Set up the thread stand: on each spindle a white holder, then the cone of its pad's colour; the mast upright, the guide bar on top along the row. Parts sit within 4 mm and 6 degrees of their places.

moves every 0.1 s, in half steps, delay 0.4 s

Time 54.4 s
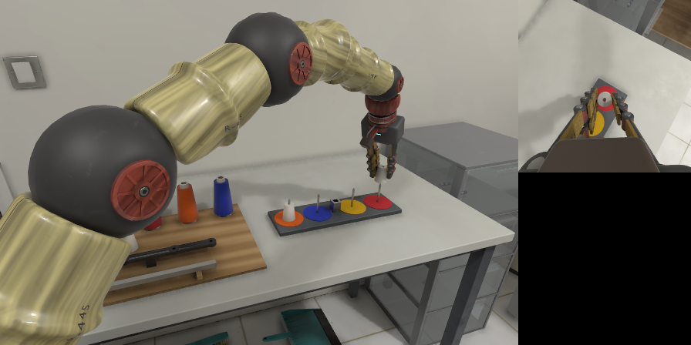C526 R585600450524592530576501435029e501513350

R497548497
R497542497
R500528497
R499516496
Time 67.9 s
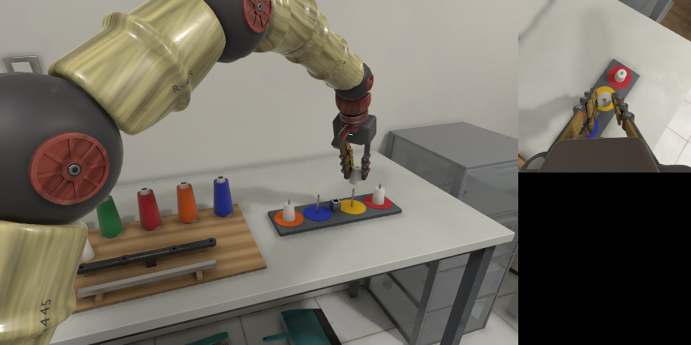C526 R565596444523592531580500440030e489499343

R497498497
R499506498
R499516498
R499522498
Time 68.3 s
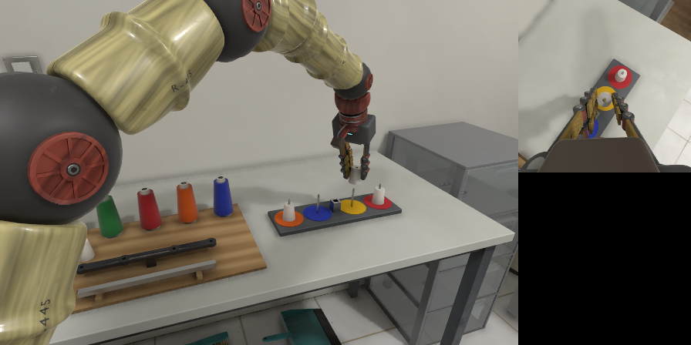C526 R565596444523592531580500440030e488498343

R497522497
R497524497
R497528497
R499540498
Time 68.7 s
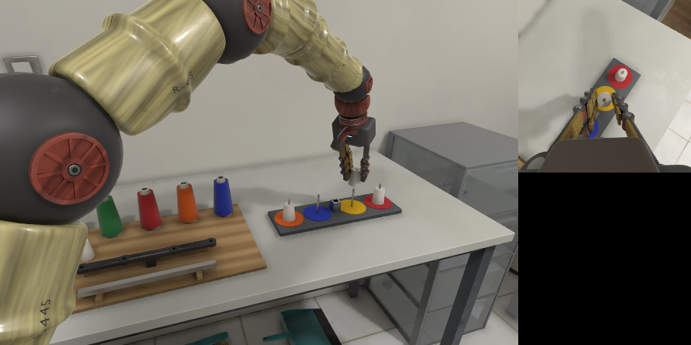C526 R565599444523592531580500440030e489499343

R500548497
R500542497502500499500
R499528496
R499516496
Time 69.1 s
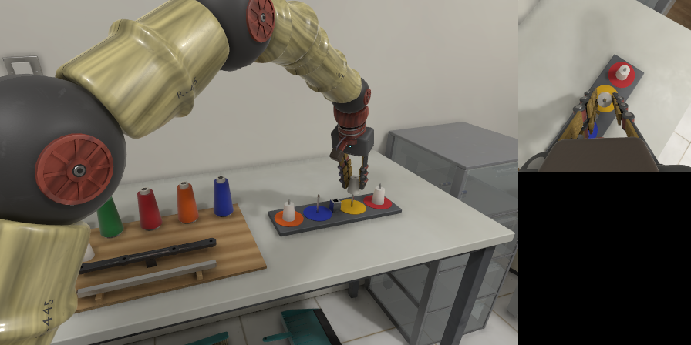C526 R565605444523592531580500440030e490501345

R499512496
hold
hold
R500496497
